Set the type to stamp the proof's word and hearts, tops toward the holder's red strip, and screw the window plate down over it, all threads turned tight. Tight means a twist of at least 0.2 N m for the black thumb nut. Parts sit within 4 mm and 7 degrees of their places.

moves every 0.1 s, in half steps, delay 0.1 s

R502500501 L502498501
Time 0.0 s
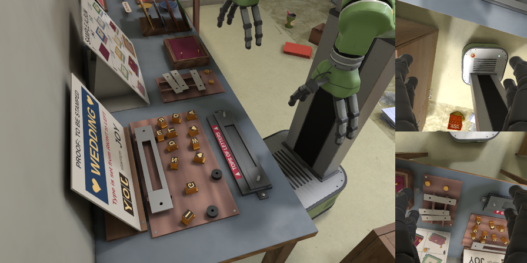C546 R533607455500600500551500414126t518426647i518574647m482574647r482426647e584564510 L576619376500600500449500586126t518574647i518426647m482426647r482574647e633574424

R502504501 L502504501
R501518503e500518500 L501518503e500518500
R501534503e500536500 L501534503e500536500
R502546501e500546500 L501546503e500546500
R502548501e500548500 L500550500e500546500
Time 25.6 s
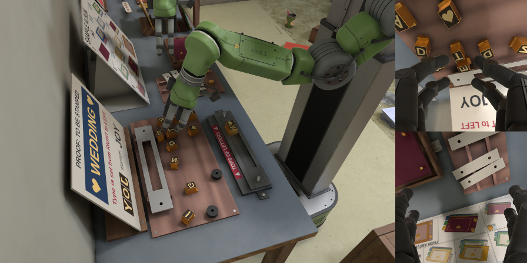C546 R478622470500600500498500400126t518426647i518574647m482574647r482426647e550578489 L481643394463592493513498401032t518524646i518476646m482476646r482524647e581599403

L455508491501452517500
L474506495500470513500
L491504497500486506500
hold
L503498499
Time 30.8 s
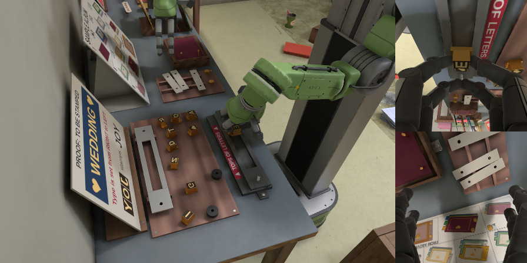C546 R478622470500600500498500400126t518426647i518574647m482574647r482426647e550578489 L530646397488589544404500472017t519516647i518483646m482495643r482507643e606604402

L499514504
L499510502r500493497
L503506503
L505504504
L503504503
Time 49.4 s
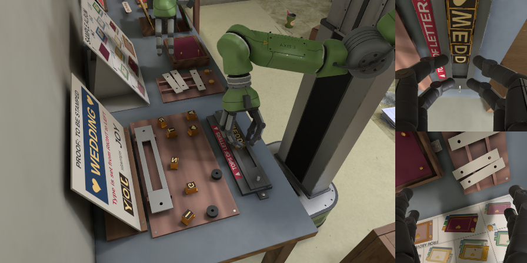C546 R478622470500600500498500400126t518426647i518574647m482574647r482426647e550578489 L534646382513590457596500530034t518523646i518474647m482481646r482519646e603592405

L483472464503488503500m500496501r500504501e472498495
Re498500499 L467482442503482503500e453500490
L454490423503476503500
L444494409505470504500m500499500r500501500
L441498402505468504500
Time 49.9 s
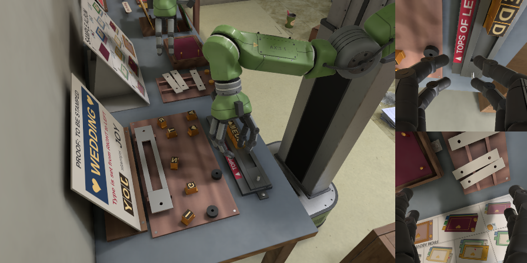C546 R478622470500600500498500400126t518426647i518574647m482574647r482426647e550578489 L525642365519592464588500547033t518524647i518476647m482477646r482523646e589590401

L439498399504468506500
L441500400502468505500
L441502402501468503500
L443504407501470503500
L448508417501474504500
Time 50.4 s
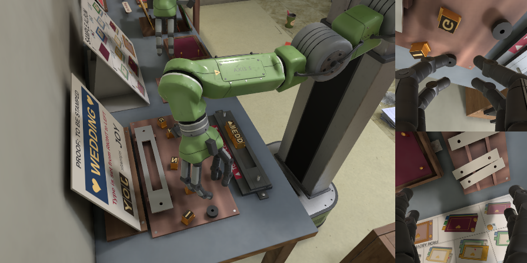C546 R478622470500600500498500400126t518426647i518574647m482574647r482426647e551578489 L509643338527593474570499571033t518524647i518476647m482476646r482524647e563580384

L461508436501480504500
L474506457499486502500
L488504479
L498500495
L502498501499500502500
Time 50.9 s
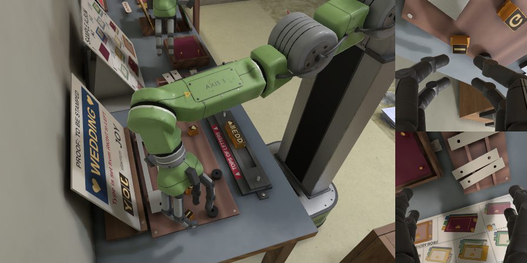C546 R478622469500600500498500400126t518426647i518574647m482574647r482426647e551578489 L502645328529593478561499579033t518524647i518476647m482476646r482524647e553571375

hold
hold
L499516502e491484497
L497530501
L498532499
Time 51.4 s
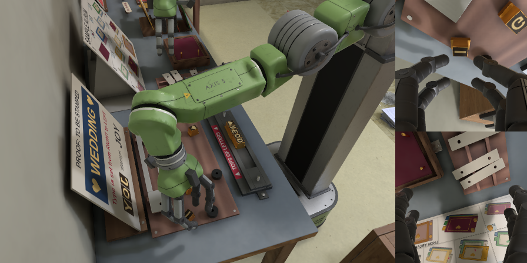C546 R478622470500600500498500400126t518426647i518574647m482574647r482426647e551577489 L502648328529593478561500579033t518524647i518476647m482476646r482524647e551569375

L500526500
L502514501
hold
hold
hold
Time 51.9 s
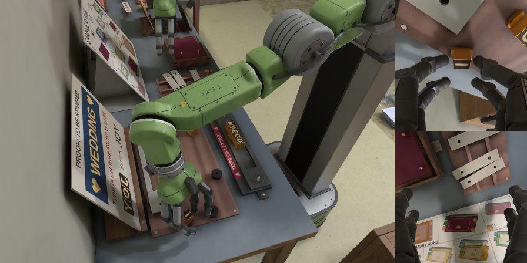C546 R478622470500600500498500400126t518426647i518574647m482574647r482426647e551578489 L502652328528593478561500579033t518524647i518476647m482476646r482524647e550570374

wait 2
Lt500495500i500506500m500505500r500495500
hold
Lt500495500i500506500m500505500r500495500
Lt500495500i500506500m500505500r500495500
Lt500495500m500505500r500495500
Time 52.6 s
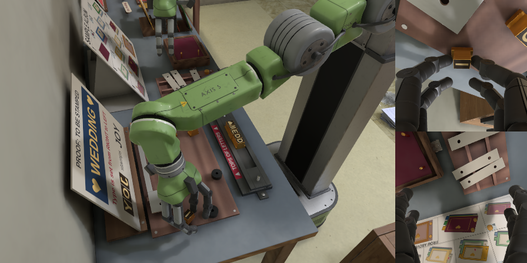C546 R478622470500600500498500400126t518426647i518574647m482574647r482426647e551578489 L502652328528593478561500579022t518519647i518482647m482481647r482519647e550570374

Lt500494498i500510496m500509497r500491497
Lt500481491i500529485m500525487r500475487
Lt500472483i500542473m500536476r500464476
Lt500475486i500537477m500525484r500475484
L501496503t500475487i500538478m500523487r500477487
